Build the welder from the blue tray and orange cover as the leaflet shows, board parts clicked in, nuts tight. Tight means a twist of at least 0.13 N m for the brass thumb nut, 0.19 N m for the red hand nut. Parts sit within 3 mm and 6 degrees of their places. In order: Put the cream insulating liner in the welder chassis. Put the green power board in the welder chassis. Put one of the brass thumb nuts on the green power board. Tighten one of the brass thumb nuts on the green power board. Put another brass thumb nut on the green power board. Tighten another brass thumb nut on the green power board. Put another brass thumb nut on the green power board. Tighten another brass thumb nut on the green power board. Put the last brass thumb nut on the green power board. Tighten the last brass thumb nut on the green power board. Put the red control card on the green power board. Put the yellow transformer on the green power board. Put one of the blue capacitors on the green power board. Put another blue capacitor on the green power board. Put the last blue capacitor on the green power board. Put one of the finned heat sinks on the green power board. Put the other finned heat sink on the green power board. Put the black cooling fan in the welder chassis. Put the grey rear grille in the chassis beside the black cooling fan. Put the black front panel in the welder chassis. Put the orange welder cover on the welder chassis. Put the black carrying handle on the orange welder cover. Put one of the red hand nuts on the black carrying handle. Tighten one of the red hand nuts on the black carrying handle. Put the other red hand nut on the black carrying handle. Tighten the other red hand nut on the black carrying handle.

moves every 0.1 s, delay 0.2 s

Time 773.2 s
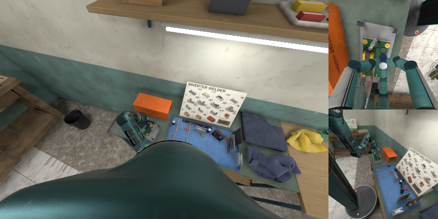C558 R462684326500600500433500425018t500483651i514508651m485509651e488646262

R500510500
Rm536478468
R500500500
hold
hold
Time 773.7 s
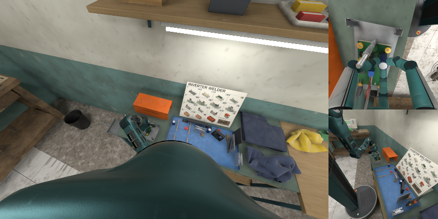C558 R462693326500600500433500425018t500483651i514508651m485509651e490647261

R500500500
R500503501500500501500
R501505501
R501504501
R500503500
R500504500
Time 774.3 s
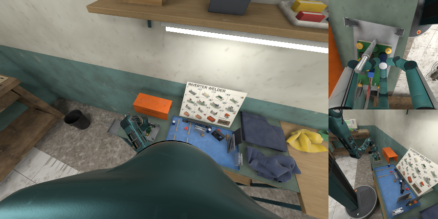C558 R462694326499600500433499425018t500483651i514508651m485509651e490647261

R500504500
R500504500
R500503500
hold
hold
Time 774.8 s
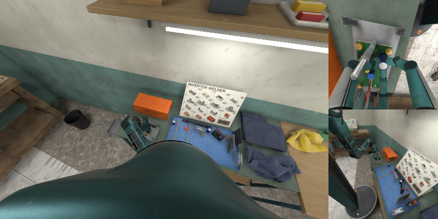C558 R462696326499600500433499425018t500483651i514508650m485509651e490647261

R500504500
R500506500t500529481i465480471m536478469
R500507499m536478469
R501508499m536478469
Rm536478469
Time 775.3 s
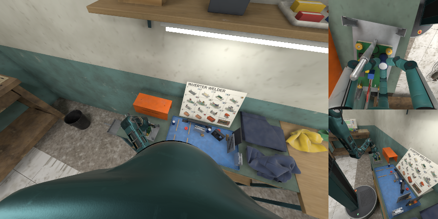C558 R462696327499600500433500425017t500483651i514508650m485509651e490647261

R500509500m536478469
Rm536478468
hold
hold
R500503501
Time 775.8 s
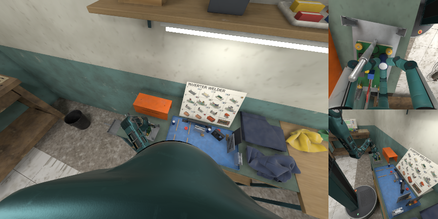C558 R461697327499600501433500425017t500483650i514508650m485509651e490647262

R500505500t500523487i472484480m529483479
Rt500508496i489494494m511494494
R501506499t500499500i500500501m500500501
Rt500499500i501500500m499500500
Rt500499500i501501500m499501500
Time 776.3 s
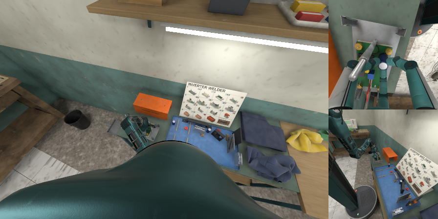C558 R462696327499600501433500425019t500482651i515509651m484509651e490647261

Rt500499499i502501499m499500499
Rt500497500i503502500m498501500
Rt500497500m498501500
R500499500t500498500
Rt500499500i502501500
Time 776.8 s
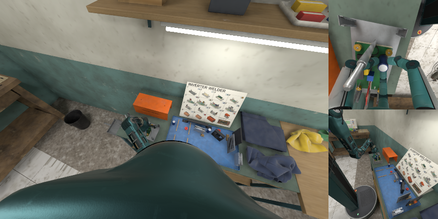C558 R462698326499600500433499425025t500480650i517510651m481511651e490647260

Rt500498501i503501501m498501500
Rt500497501i503502501
R500500500t500497501m498501500
Rt500498501i502501501m498501501
hold
R500498500
R500484500
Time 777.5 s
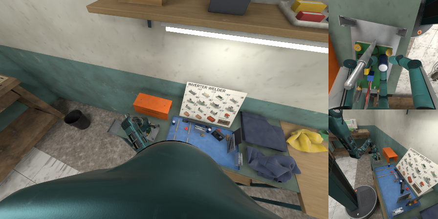C558 R462698326499600500433499425034t500475652i522513652m478513652e490647260

R499468501501501500500
R497462505503506504500
R495464511505511509500
R494476516507517513500
R493488520508521516500
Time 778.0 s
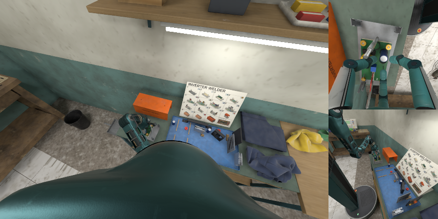C558 R461688326498600502432500427035t500474652i522513652m477513652e489647262

R495494522509523517500
R497495523509524517500
R500494522508524516500
R502494521507525516500
R505494520507525516500
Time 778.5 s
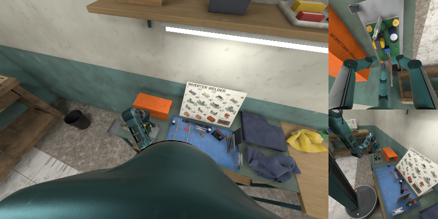C558 R457678338473593524410484459035t500474652i522513652m477513652e489646265

R508494520506525515500
R511493519505526515500
R514493518505526514500
R517494516505527513500
R518495514504527513500
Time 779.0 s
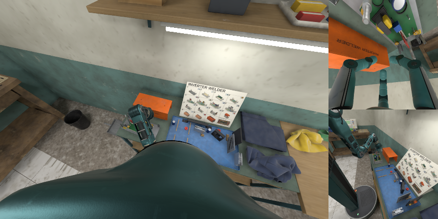C558 R460674350465579550409459501035t500474652i522513652m477513652e491646267

R521495513504527513500
R523496512504527513500
R525497509503528512500
R526498507502528511500
R527498506503528511500
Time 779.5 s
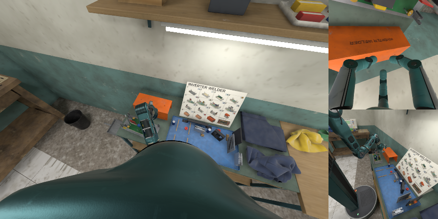C558 R471671359478567571433437539035t500474652i522513652m477513652e494646267

R529498504503528511500
R529499502502528511500
R529500500503528510500
R530500499503529510500
R529500497503529510500
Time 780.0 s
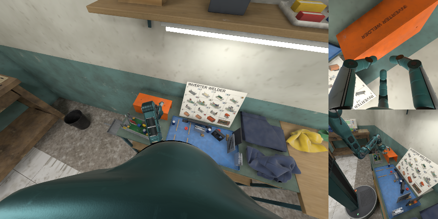C558 R487670362506562579476425561035t500474652i522513652m477513652e496646268

R528500496503528510500
R528501495504528510500
R527501494504529510500
R525502493504528510500
R523502492505528510500
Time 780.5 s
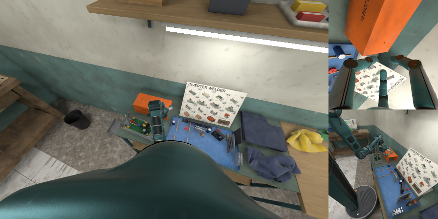C558 R504670360536561571524421556035t500474652i522513652m477513652e498646269

R522502492505528510500
R520502492506528511500
R518503492506527511500
R515503492506527511500
R513503492506527512500
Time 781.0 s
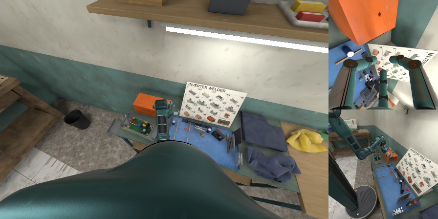C558 R518672356557565551563426525035t500474652i522513652m477513652e500646270

R511504493507527513500
R510504494507526513500
R507505494507526514500
R505505494507526514500
R503505495506525515500
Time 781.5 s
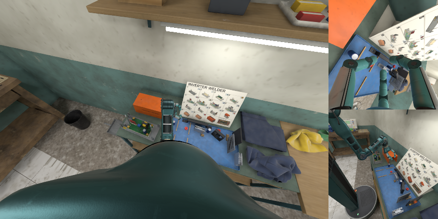C558 R525674351561575528580443479035t500474652i522513652m477513652e503645270

R501504496506525516500
R499504497505525516500
R497504497505525516500
R496504498505524517500
R494503498504524518500
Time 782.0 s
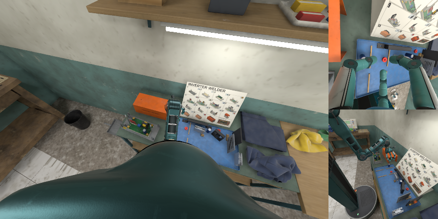C558 R526677348546588510571471436035t500474652i522513652m477513652e505645270

R493503498503523518500
R492504499502522518500
R491508499501521518500
R492513499501518516500
R495522499501511509500
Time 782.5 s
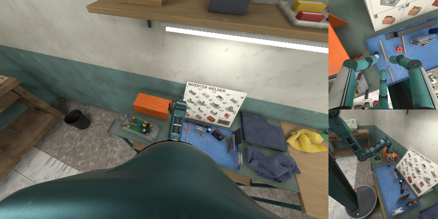C558 R522679347519598502544493410035t500474652i522513652m477513652e507645270

R498529500500504503500
R499526500
R500518500
R500509500
hold
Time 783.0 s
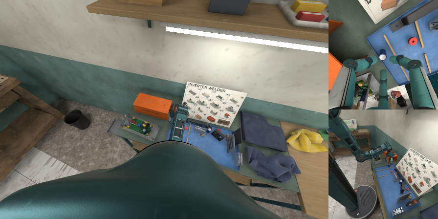C558 R518690347500600500523500403035t500474652i522513652m477513652e508646267

R500500499
hold
R500500500
hold
hold
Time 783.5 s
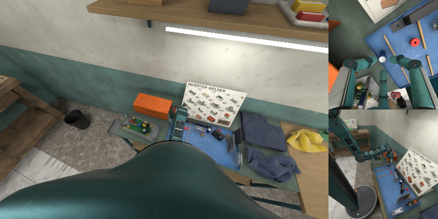C558 R518693347500600500524500403035t500474652i522513652m477513652e507646266

R500508501
R499516501500500501500
R499517500
R500513500
R500507500
hold
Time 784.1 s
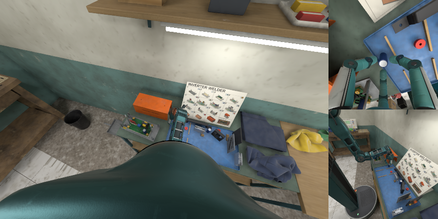C558 R518699347499600500524500403035t500474652i522513652m477513652e507647266

R500500500
Rt500503500i498499500m502499500
Rt500505500i496498500m504497500
hold
Rt500505500i496498500m504497500
Rt500505500i496498500m504497500
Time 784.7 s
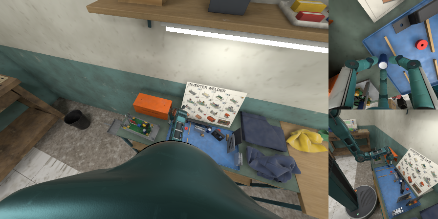C558 R518700347500600500524500403030t500478652i520512652m479512653e507647266

Rt500502500i498499500m502499500
Rt500508496i489494494m511493494
Rt500516491i479488487m522487486
Rt500520489i475486484m526485483
Ri475486484m525485483
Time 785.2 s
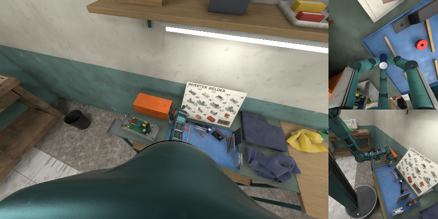C558 R518700347500600500524500403020t500482652i516509652m483510652e507647266

Rt500520489i474485483m527485482
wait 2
R500485500
R500469500
R500459500t500521488i473484481m528484480
R498453500t500524486i470483478m531482477
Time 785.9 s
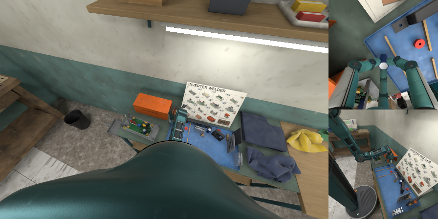C558 R518698347499600500524500403018t500484651i515509651m484509651e507647266

R492452498499499500500t500526484i467481474m534480473
R484457496499497500500t500528482i466480472m535480471
R477467494499491500500t500527482
R472477493499485500500
R467485491500483500500
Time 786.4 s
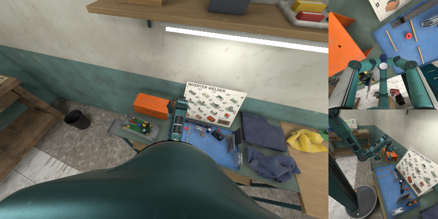C558 R513672346500600501527501404018t500484651i515509651m484509651e507645270

R462489490500483500500t500528482i465480470m536479469
R460491489499483501500t500525484i467481474m534480473
R459491489499482501500t500523487i470483478m531482477
R459491489500482500500t500526484i467481474m534480473
R460492489500483500500t500525484m533481473
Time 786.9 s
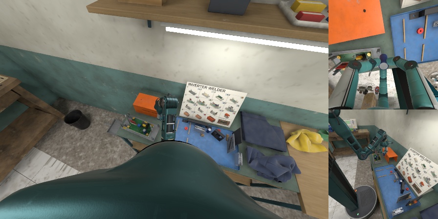C558 R494665340500600500556500417018t500484651i515509651m484509651e503645272

R460491489499483501500m534480473
R459491489499483501500t500525485i468482475m533481474
R460492490500483501500t500521488i472484480m529483479
R462495490500483501500t500520489i473485482m527484481
R467501491500483501500t500523487i470483478m531482477
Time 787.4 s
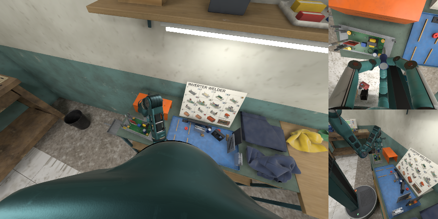C558 R471660334500600500580500441018t500484651i515509651m484509651e497644273

R472508492500484501500t500520489i473485482m527484481
R478524494499490500500
R484539495t500519489i474485482
R491546497t500521488i472484480m529484479
R498548499501500501500t500524486i469483477m532482476
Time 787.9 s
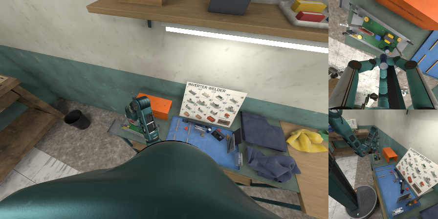C558 R455667329500600499593499463018t500484651i515509651m484509651e492644272

R501544500t500527483i466481472m535480471
R502537500t500528482i465480471m536479470
R501527500
R500519500t500527482
R500510500t500525484i467482474m534481473
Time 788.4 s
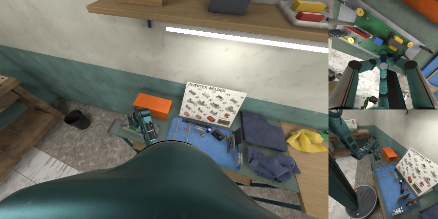C558 R454689329500600499593500463018t500484651i515509651m484509651e494647263

Rt500519489i473485482m528484481
Ri474486482m527485481
Ri473485481
Rt500520489i473485481m528484480
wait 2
R500501500
R500503500
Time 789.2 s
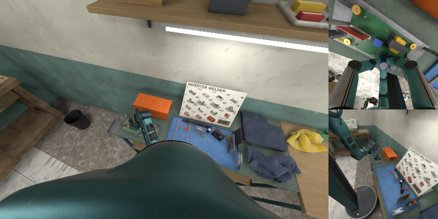C558 R454693329500600500593500463018t500484651i515509651m484509651e495647262

R500504500
R500504500
R500504500
R500504500
R500504500
